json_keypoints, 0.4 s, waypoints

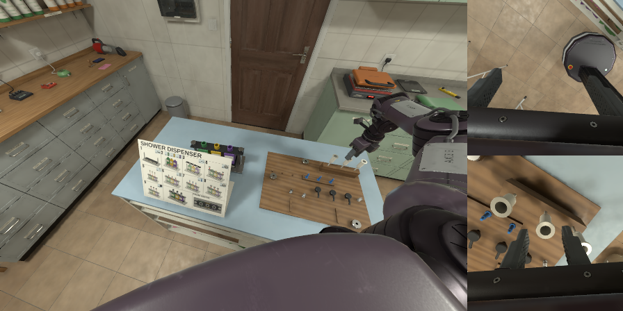R 392 -704 160, 0 1 -100, 6 -100 -1, 42. L 325 482 458, 0 0 -100, 0 -100 0, 110. Base. Head -17 52. Camera 126 -24 750, 59 -18 -79, -30 -95 0
{"right": {"points": [392.3, -704.8, 279.6, 390.3, -673.2, 159.8, 393.7, -735.1, 159.4]}, "left": {"points": [325.5, 482.5, 577.8, 325.2, 417.5, 457.8, 325.3, 547.5, 457.8]}, "base": [0.0, 0.0, 0.000], "head": [-0.304, 0.906]}

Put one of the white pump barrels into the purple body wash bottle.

{"right": {"points": [391.3, -705.4, 263.8, 391.1, -693.8, 143.8, 392.2, -715.8, 143.7]}, "left": {"points": [326.0, 482.2, 577.8, 325.9, 417.1, 457.8, 325.9, 547.1, 457.7]}, "base": [-0.1, -0.2, 0.000], "head": [-0.301, 0.906]}
